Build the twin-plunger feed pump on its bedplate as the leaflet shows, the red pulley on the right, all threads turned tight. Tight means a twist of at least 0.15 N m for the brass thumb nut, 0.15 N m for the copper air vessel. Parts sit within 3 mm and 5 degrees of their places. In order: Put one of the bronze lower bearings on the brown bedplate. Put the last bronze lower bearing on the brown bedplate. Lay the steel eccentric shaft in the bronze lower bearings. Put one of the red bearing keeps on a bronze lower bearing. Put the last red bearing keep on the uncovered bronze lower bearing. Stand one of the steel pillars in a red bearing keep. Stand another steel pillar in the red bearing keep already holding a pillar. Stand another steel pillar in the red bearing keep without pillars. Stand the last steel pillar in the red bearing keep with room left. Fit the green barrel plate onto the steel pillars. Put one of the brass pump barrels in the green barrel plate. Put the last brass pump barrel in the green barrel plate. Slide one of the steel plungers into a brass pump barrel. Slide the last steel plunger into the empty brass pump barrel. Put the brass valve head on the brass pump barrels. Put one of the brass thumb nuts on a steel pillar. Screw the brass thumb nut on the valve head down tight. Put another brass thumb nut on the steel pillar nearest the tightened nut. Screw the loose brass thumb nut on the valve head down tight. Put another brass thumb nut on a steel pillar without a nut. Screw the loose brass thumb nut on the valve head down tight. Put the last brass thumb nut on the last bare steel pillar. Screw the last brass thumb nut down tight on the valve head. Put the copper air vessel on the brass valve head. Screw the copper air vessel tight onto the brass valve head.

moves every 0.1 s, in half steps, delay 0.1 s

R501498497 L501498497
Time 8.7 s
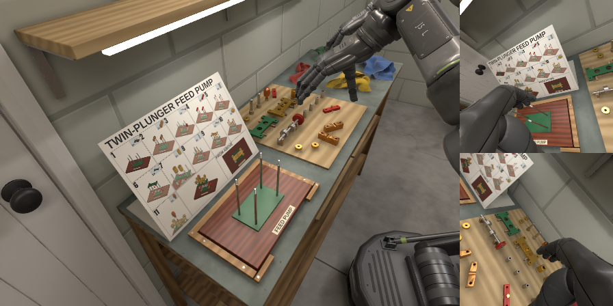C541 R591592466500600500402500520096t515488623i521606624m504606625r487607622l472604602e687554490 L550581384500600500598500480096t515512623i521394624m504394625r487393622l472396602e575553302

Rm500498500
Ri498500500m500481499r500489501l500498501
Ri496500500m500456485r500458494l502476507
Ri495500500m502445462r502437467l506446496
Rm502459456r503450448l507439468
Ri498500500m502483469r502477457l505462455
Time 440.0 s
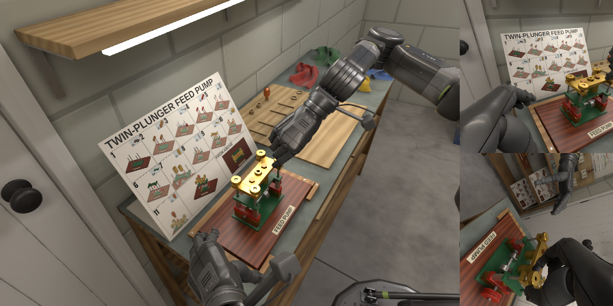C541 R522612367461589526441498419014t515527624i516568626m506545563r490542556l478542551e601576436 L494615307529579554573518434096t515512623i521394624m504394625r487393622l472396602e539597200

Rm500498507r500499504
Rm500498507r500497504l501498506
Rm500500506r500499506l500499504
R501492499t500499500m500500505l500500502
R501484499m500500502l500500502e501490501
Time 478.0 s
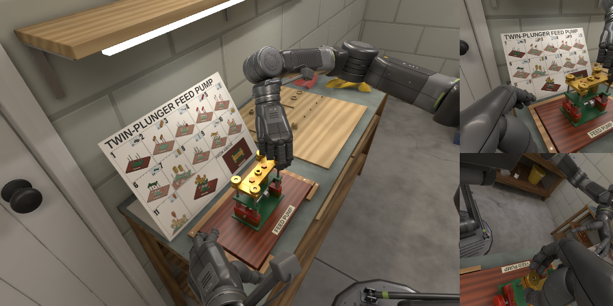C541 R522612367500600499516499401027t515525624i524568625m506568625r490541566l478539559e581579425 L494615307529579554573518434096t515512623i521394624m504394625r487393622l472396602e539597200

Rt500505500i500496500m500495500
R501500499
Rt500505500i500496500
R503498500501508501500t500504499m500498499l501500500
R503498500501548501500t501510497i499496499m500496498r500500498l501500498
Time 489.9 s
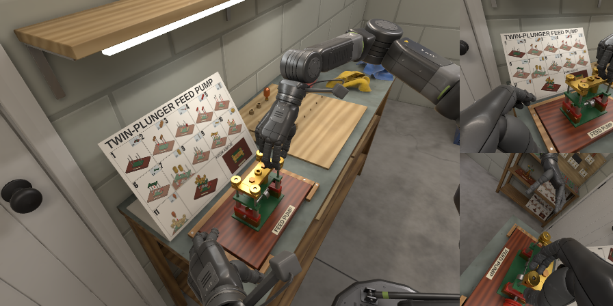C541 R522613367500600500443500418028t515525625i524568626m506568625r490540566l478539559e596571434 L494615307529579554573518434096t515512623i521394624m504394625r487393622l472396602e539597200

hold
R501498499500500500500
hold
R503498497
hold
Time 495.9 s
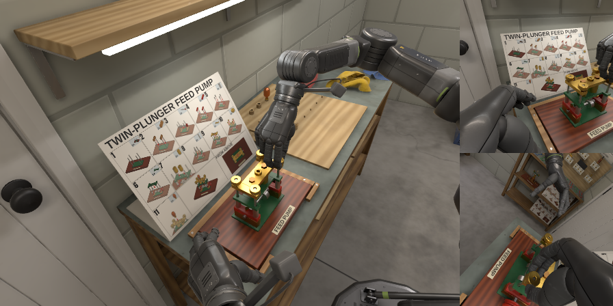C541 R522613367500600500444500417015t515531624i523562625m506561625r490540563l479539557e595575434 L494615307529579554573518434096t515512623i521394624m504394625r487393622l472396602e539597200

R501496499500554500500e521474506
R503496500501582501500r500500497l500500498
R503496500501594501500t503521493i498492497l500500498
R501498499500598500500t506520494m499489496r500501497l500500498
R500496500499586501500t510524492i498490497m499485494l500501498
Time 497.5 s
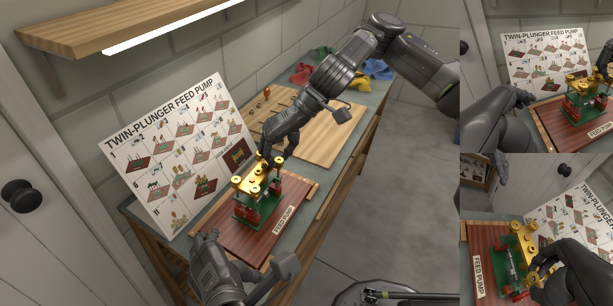C541 R522613367499600500401499486016t507531623i524563625m505560625r490541557l478542551e596566432 L494615307529579554573518434096t515512623i521394624m504394625r487393622l472396602e539597200

R503498497501434499500t501495500i500504500m500504500l500500501
R503498500500408500500t505494500i499504500m501506500r500499504l500500503
R501498501499402501500t506496501m501507501l500499503
R500498500499402501500t505499501m501504501l501498505e477564501
R500498500499426501500r500500505l500499503e473560497
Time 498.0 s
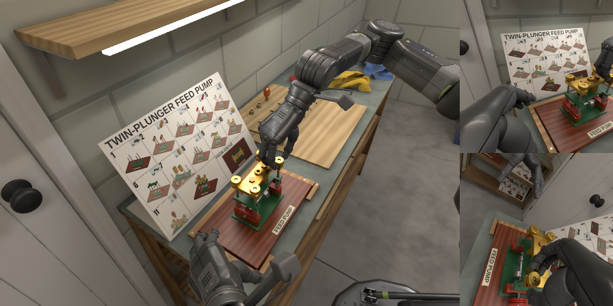C541 R522613366500600500425500434028t513525624i524568625m505568625r490540560l478541554e596574434 L494615307529579554573518434096t515512623i521394624m504394625r487393622l472396602e539597200

Rm501500500l500500503
R503498500500490500500t501500500l500500502
Rr500500502
Rl500500501
Rl500500501
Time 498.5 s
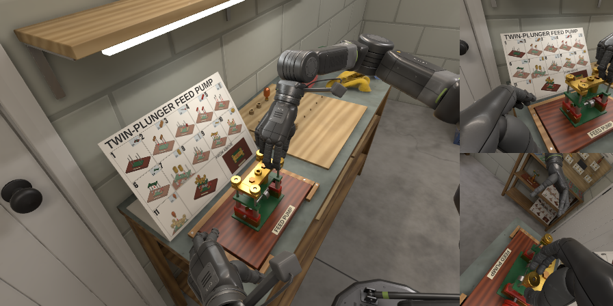C541 R522613366500600500444500417028t515525624i524568625m506568625r490540565l478540558e594579434 L494615307529579554573518434096t515512623i521394624m504394625r487393622l472396602e539597200

R503498500
R504498501l501499501
hold
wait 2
Rt500504500i500498500m500496500
Rt500505500i500496500m500495500
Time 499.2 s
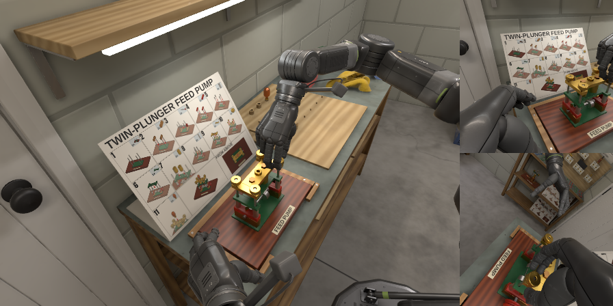C541 R522613367500600500444500417028t515525624i524568625m506568625r490540566l479539559e594579434 L494615307529579554573518434096t515512623i521394624m504394625r487393622l472396602e539597200

hold
Rt500504500i500496500m500495500
Rt500499500i500496500m500501500
Ri500496500m500501500
Rt501508498i500498499m500495498
Rt502519495i499493498m499490497r500500497l500500498
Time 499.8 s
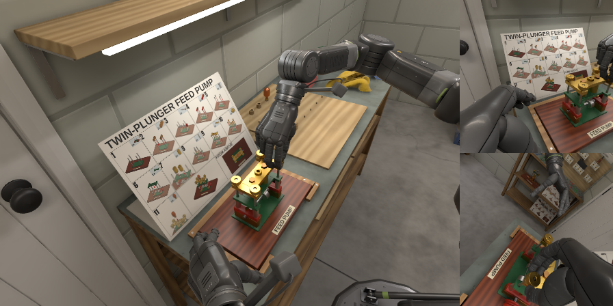C541 R522613366500600500444500417021t515528625i524563625m506565626r490540566l479539559e594579434 L494615307529579554573518434096t515512623i521394624m504394625r487393622l472396602e539597200

R503498500500510500500
R503496500500544500500t502520493i498491497m499490496r500500497l501500497
R503498500500578500500m500489496r500500497
R501496499500596500500t502520493i498490496r500500497l501501498
R501496499500600500500t505520493m500488495r500500497l500500498
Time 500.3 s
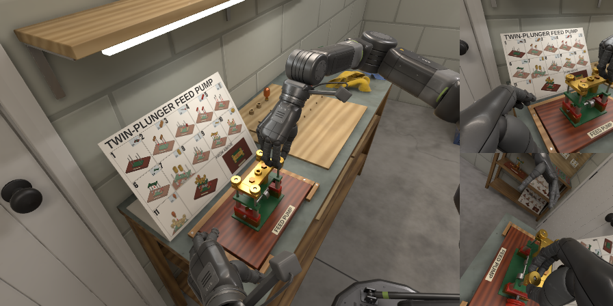C541 R522613366500600500420500440015t512532624i524561625m506563626r490540562l479539556e597575435 L494615307529579554573518434096t515512623i521394624m504394625r487393622l472396602e539597200

R500496500500592500500t508522493i498490497m499486494r500500497l500500498
R501496501500560503500t511525491i498490497m499484493l500500498
R501496501t513528489i498488496m499482492r500501498l500501498
Rt514528489m500486493l500501498
Ri497486495r499501498
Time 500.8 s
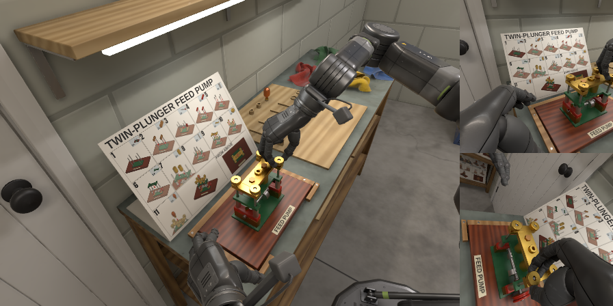C541 R522613367499600500401499486013t508533623i525561625m506561625r491540558l479540553e595572433 L494615307529579554573518434096t515512623i521394624m504394625r487393622l472396602e539597200

Rt513525490i497487495m500487494
Rt506512497i498494498m499494498r500501500
Rt499500500i500501500m499500500r501500501l500500501
Rt500499500m499501500
Rt501498500i500502500m500501500
Rt501498500i500502500m500501500
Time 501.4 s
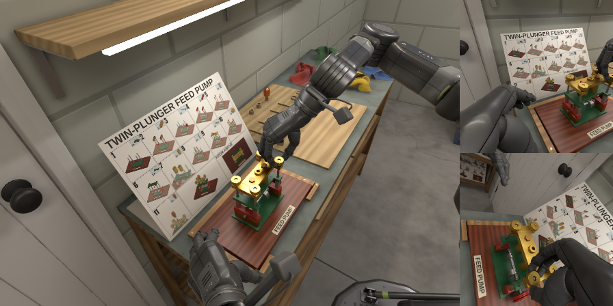C541 R522613366499600500401499486017t507531624i525563625m505564626r491541558l478540553e594572433 L494615307529579554573518434096t515512623i521394624m504394625r487393622l472396602e539597200

Rt501497500i500504500m500503499
Rt504490500i500509500m501510499r499500503l501499502
Rt505491500i499508500m501510499r499499504l500499504
Rt505494500m501506500l500499503
Rr500499503
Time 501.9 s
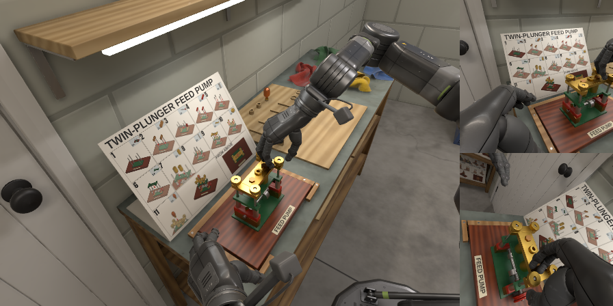C541 R522613366499600500401500486036t512521624i525572625m506573625r490540561l479539555e594572433 L494615307529579554573518434096t515512623i521394624m504394625r487393622l472396602e539597200

Rr500500502l500500502
Rt501499500r500500502
R503490500t501500501r500500502
R503478500r500500502l501500502
R502454504
R502432513r500501501
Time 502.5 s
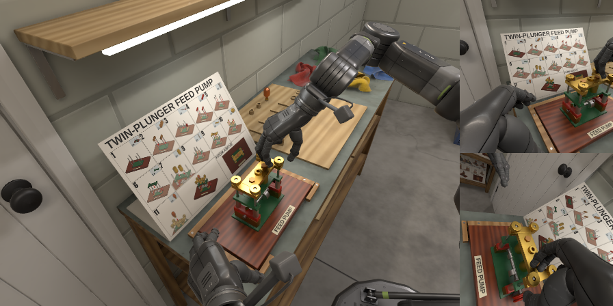C541 R522610366500600500401500486037t515520624i524573625m506574625r490539565l479539559e594570433 L494615307529579554573518434096t515512623i521394624m504394625r487393622l472396602e539597200

R505440545500506500500
R508470583499514499500
R508500616499520499500
R510512626500520500500
R510514626500520500500
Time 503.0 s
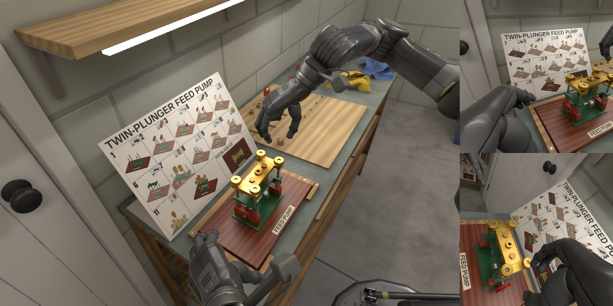C541 R523602383500600500400500495037t515521625i524573625m506574625r490540566l479539559e606572438 L494615307529579554573518434096t515512623i521394624m504394625r487393622l472396602e539597200

R511514624500520500500
R509514623500520500500e559518516
R509514623503520500500e554512512
R509514623503522500500
R509514623501522501500
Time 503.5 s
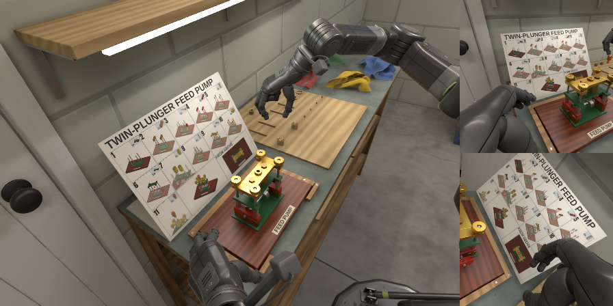C541 R525606413500600500401500512037t515521625i524573625m506574625r490540566l479539559e620577442 L494615307529579554573518434096t515512623i521394624m504394625r487393622l472396602e539597200

R509516623500520500500
R508514621500520500500
R509514623500520500500
R508514621501520501500
R509514623501520501500
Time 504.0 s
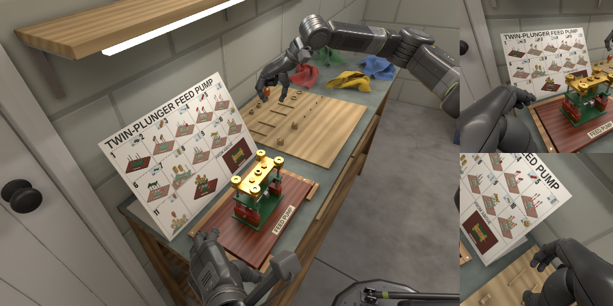C541 R527610442500600499404501528037t515521625i524573625m506574625r490540566l479539559e627581443 L494615307529579554573518434096t515512623i521394624m504394625r487393622l472396602e539597200

R508514621503520500500e500502500
R509514623503520500500e492496500
R508514621501520501500
R508514621501520501500
R508512619501520501500
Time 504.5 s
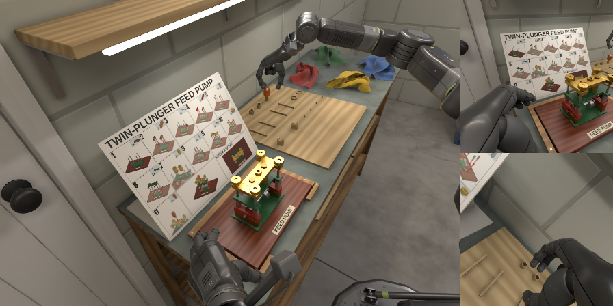C541 R528614469500600500409500542037t515521625i524573625m506574625r490540566l479539559e625581443 L494615307529579554573518434096t515512623i521394624m504394625r487393622l472396602e539598200

R509518617501522501500
R509526614501522501500
R507538593503518500500
R503548568503512500500
R502554540
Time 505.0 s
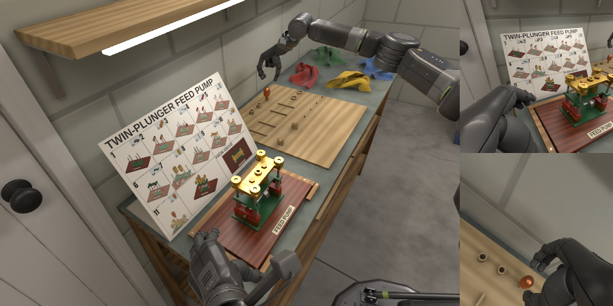C541 R530622499500600499418500558037t515521625i524573625m506574625r490540566l479539559e613583441 L494615307529579554573518434096t515512623i521394624m504394625r487393622l472396602e539597200

R502554518
R502538504
hold
hold
R500496497500500500500
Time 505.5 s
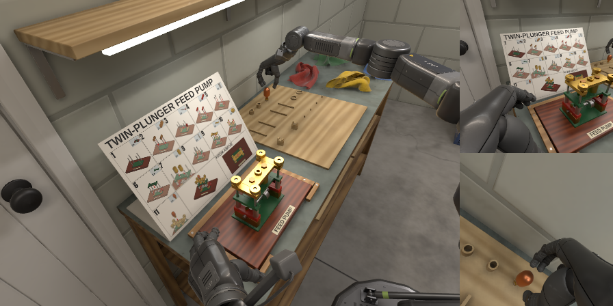C541 R530631503500600500419500559037t515521625i524573625m506574625r490540566l479539559e612586441 L494615307529579554573518434096t515512623i521394624m504394625r487393622l472396602e539597200

hold
hold
R494508500
R489520503
R490528502e477506495
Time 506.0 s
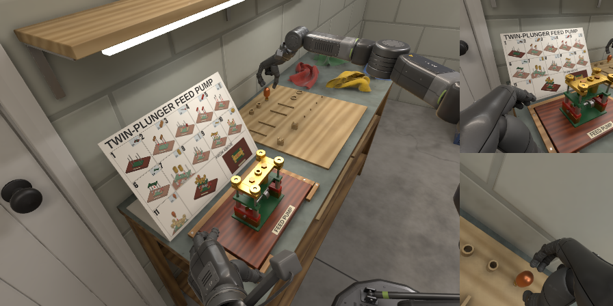C541 R530632503500600500419500559037t515521625i524573625m506574625r490540566l479539559e609587440 L494615307529579554573518434096t515512623i521394624m504394625r487393622l472396602e539597200

R494528500
R501524499
R501522496
R503514497
hold
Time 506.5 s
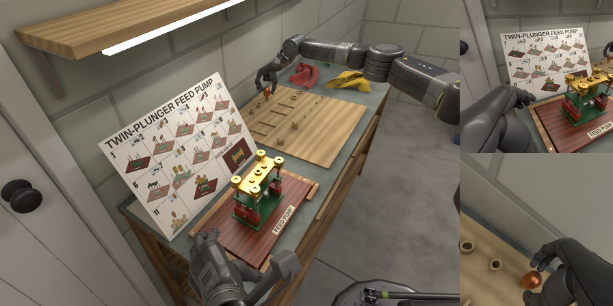C541 R529639504500600500419500559037t515521625i524573625m506574625r490540566l479539559e608588440 L494615307529579554573518434096t515512623i521394624m504394625r487393622l472396602e539597200

hold
hold
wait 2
R501494496
R500494494
hold
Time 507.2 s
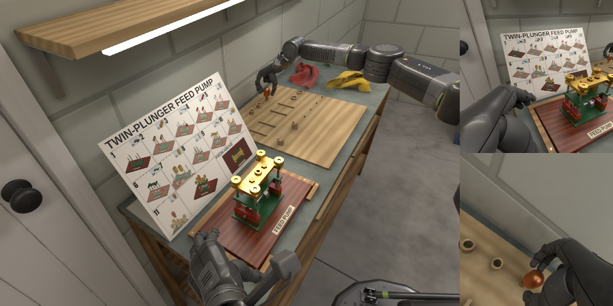C541 R528640504500600500419500559037t515521625i524573625m506574625r490540566l479539559e608589440 L494615307529579554573518434096t515512623i521394624m504394625r487393622l472396602e539597200

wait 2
Rt500506500i500496500m500495500
hold
Ri500496500m500495500
Rt500505500i500496500m500495500
Rt500505500i500496500m500495500
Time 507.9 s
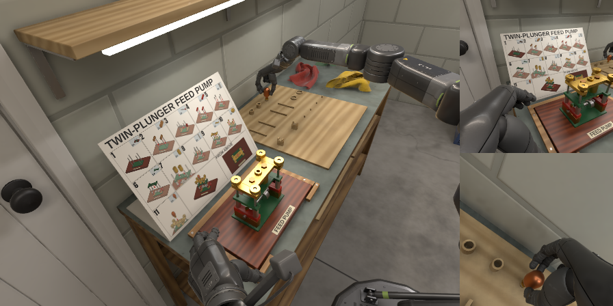C541 R528639503500600500419500559027t515526625i524569625m506568625r490540566l479539559e608589440 L494615307529579554573518434096t515512623i521394624m504394625r487393622l472396602e539597200

Rt500505500i500496500m500495500
Rt500500499i500496500m500501500
Ri500496500
Rt500505499i499500500m500498499
Rt501510499i499499500m500495499r500500499l500500499
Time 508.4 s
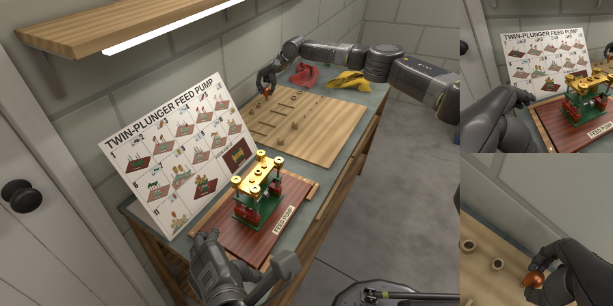C541 R528639503500600500419500559023t515527624i524564625m506567625r490540566l479539559e608589440 L494615307529579554573518434096t515512623i521394624m504394625r487393622l472396602e539597200

Rt501510498i499499499r500500497l500500497
Rt501509498i499497499m500495499
R503486497t501509498m500494498r500500497
R501466499i500496499r500500497l501501498
R501440493l501501498
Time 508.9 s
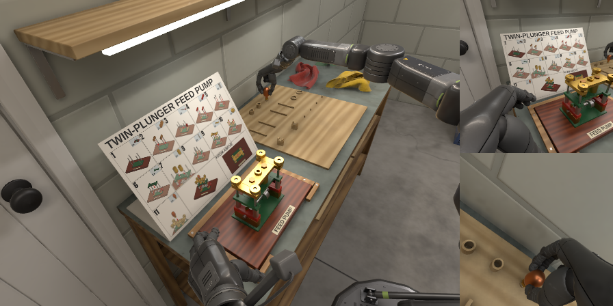C541 R528639503500600500419500559020t515530625i523565625m507566626r490540562l479539556e609588440 L494615307529579554573518434096t515512623i521394624m504394625r487393622l472396602e539597200

R501420484500498500500t500508498r500500497l500501498
R503422464500488500500t500509498r500500497l500500498
R503438443500474500500t500510497i499496499m499493498l500500498
R502458423500462500500t500511497m499492497r500501498l500501498
R502470412500456500500t501512497i499495499l500501498e544494508
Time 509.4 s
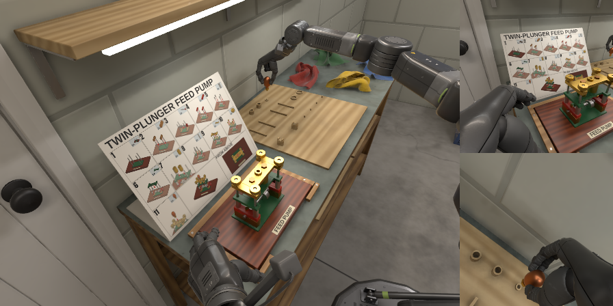C541 R529623496500600500413500550020t515530625i524564625m506566626r490540558l479540553e615583442 L494615307529579554573518434096t515512623i521394624m504394625r487393622l472396602e539597200

R502476404500456500500r499501498e543496507
R502476401500456500500r499501499l500501499e536494506
R502478401499456499500
R500478402499456499500
R500478402497454500500t500512497r500502499
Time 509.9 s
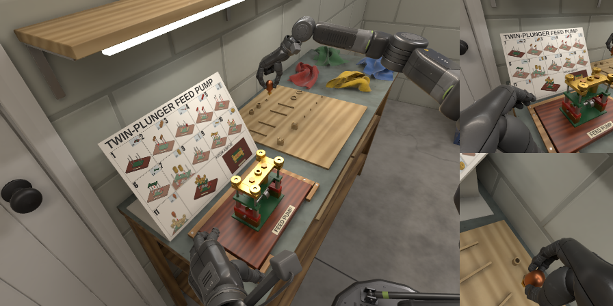C541 R529619476500600501402500520019t515530625i524564625m506566626r490542557l478542551e623583443 L494615307529579554573518434096t515512623i521394624m504394625r487393622l472396602e539598200

R500478400499454501500
R500478402500456500500
R497478402500456500500
R495478403499456499500
R493478401497456500500e486490498
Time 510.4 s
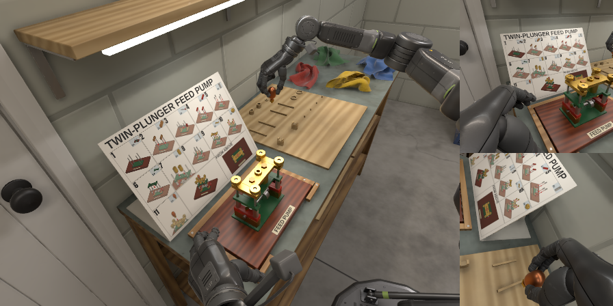C541 R528614451500600501402500479019t515530625i524563625m506566626r490543556l478542551e625583443 L494615307529579554573518434096t515512623i521394624m504394625r487393622l472396602e539597200

R493478404499456499500
R492476406500456500500
R490478404500456500500
R487478404499456501500t500508498i499498499m500494498
R486478403499456499500t500509498i499497499
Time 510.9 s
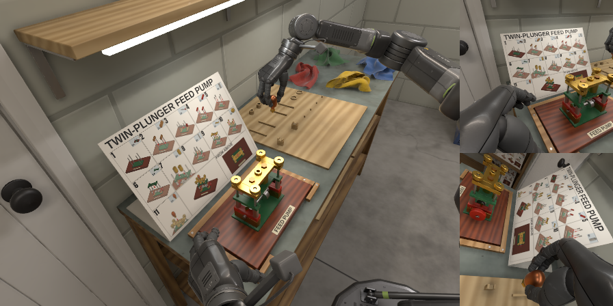C541 R526609428500600501416500446019t515530625i524563625m506566626r490543556l478542551e618581442 L494615307529579554573518434096t515512623i521394624m504394625r487393622l472396602e539597200

R485478404500456500500
R483476406500456500500t501511497i500496499m500493497e443486485
R483478406500456500500t501512496e438482481
R482478407500456500500
R479478407499456501500
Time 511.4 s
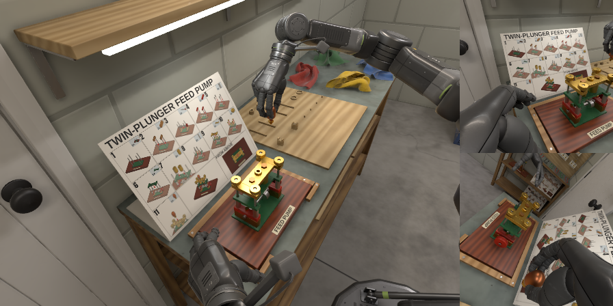C541 R522604406500600501441501419019t515530624i524564625m506566625r490543556l478542551e604578438 L494615307529579554573518434096t515512623i521394624m504394625r487393622l472396602e539597200

R478478406497456500500t500511497m500492497
R476478408499456499500
R476478408500456500500e422484455
R476478408500458500500e426482451
R478476406500456500500e423482442
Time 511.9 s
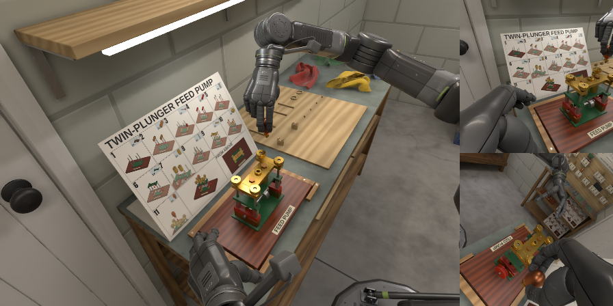C541 R516600384500600500475500403019t515530624i524563625m506566625r490543556l478542551e586575429 L494615307529579554573518434096t515512623i521394624m504394625r487393622l472396602e539597200

R478478406500456500500e421484435
R478482412499456501500
R480488419499458501500
R486502438500468500500
R491522459501482501500
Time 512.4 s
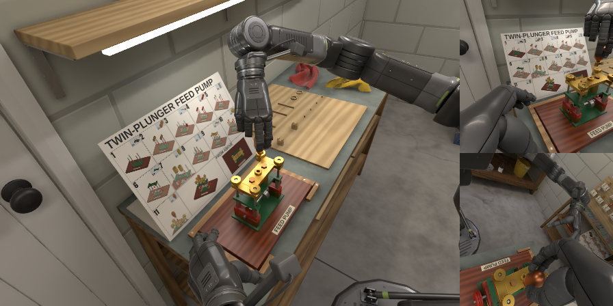C541 R510596363500600499510499401019t514530624i524563625m506566625r490543556l478542551e569573414 L494615307529579554573518434096t515512623i521394624m504394625r487393622l472396602e539597200

R496530480
hold
hold
hold
R503498500
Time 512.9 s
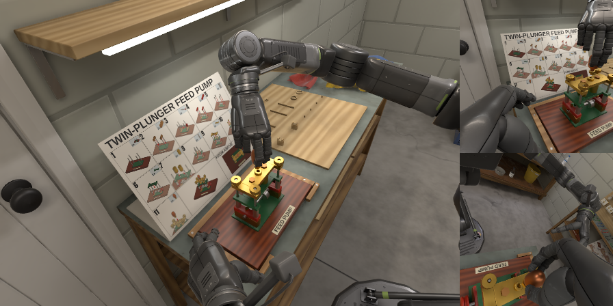C541 R509600359500600500515500401019t514530624i524563625m506566625r490543556l478542551e568575412 L494615307529579554573518434096t515512623i521394624m504394625r487393622l472396602e539597200

hold
hold
R503498503500498500500
R504500504
hold
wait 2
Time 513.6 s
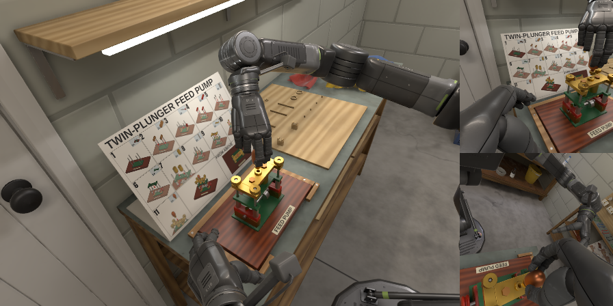C541 R509601359500600500516500401019t514530624i524563625m506566625r490543556l478542551e568575412 L494615307529579554573518434096t515512623i521394624m504394625r487393622l472396602e539597200

R503504506496500499500
R503510508492500500500
R503516508
R504514504t501511498i499496499
R501508499503500500500
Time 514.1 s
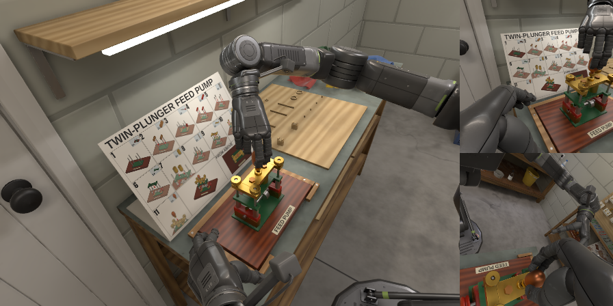C541 R509603360500600496516496401019t514530624i524563625m506566625r490543556l478542551e569577414 L494615307529579554573518434096t515512623i521394624m504394625r487393622l472396602e539597200

R498502493507508498500e497488494
R497500492507544498500
R498500496504586498500
R500500500501614501500e571478565
R500500500499620501500
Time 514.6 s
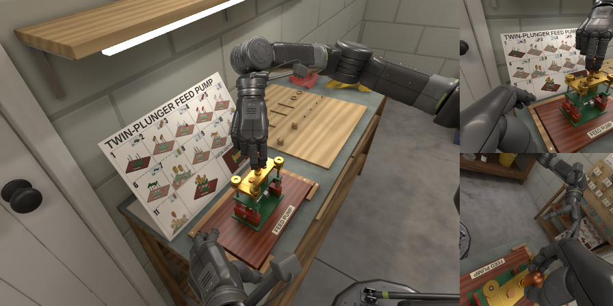C541 R509604359501600501480501402020t516529625i524563625m507564625r490543556l478542551e573576418 L494615307529579554573518434096t515512623i521394624m504394625r487393622l472396602e539597200

R500498500499614501500e560448536
R500500500499610501500
R500500500499606501500e530434500
R500500500499606501500
R501500501500608500500
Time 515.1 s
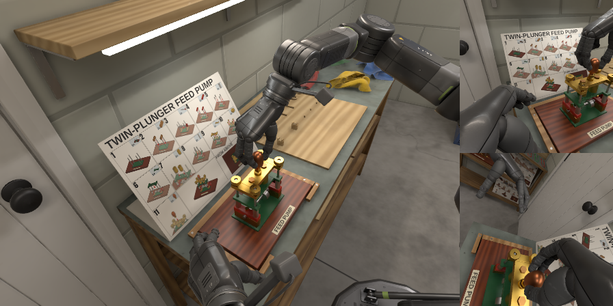C541 R508604359500600500407500464020t515529625i524563625m507565625r490543556l478542551e586561424 L494615307529579554573518434096t515512623i521394624m504394625r487393622l472396602e539598200

R501500501500614500500
R501500501500618500500e460440434
R501500501500622500500
R503500503500622500500
R503500503500622500500e446458399
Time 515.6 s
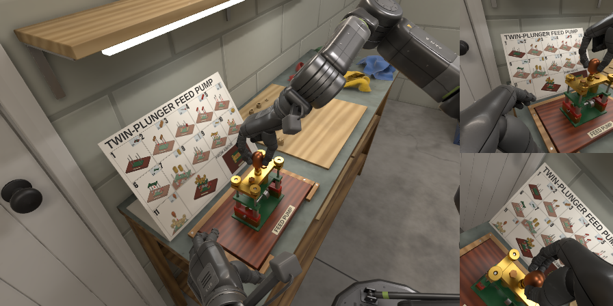C541 R508604359500600499417500556019t515529625i524563625m507565625r490543556l478542551e576549409 L494615306529579554573518434096t515512623i521394624m504394625r487393622l472396602e539597200

R504500504501622499500
R506500503501622499500
R504500501500620497500e452496402
R504500501499620499500t499513496m499494498e465490402
R506500500500620500500e466498404
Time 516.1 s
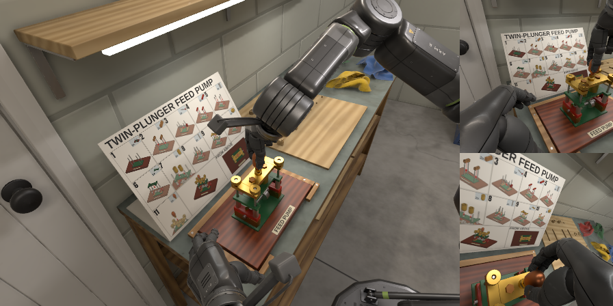C541 R508604359500600500493500600020t515529625i524563625m506565625r490543556l478542551e567545391 L494615307529579554573518434096t515512623i521394624m504394625r487393622l472396602e539597200

R506500500500620500500e467516421
R506500500500598500500e475518439
R506500500499558499500
hold
hold
